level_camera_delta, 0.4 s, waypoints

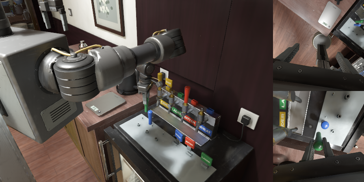R 28 622 896, 0 100 0, -39 0 -92, 25. L -385 207 932, 0 100 0, 87 0 -50, 110. Base. Camera 766, -2 53 85, 100 4 0

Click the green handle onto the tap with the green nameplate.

R571362496499500500491 L500500499 B500500500
